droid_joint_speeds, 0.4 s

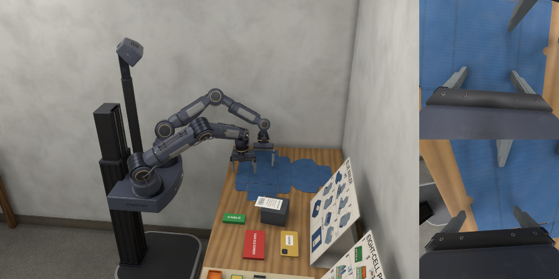R joints -27 70 18 65 -41 63 -27, 512 131 30, 6 0 -100, 99 -8 6, 110. L joints 17 57 11 62 -6 62 -98, 607 231 18, 1 -41 -91, -100 -1 0, 100. Torso joints 477. Base. Camera 711 -1630 1127, -19 87 -45, 98 18 -6

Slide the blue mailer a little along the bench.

[0.02, 0.12, -0.02, -0.11, -0.01, -0.03, -0.04, 0.00, 0.01, 0.04, 0.00, -0.02, 0.00, -0.02, -0.01, 0.09, 0.000, 0.000, 0.000, 0.000]
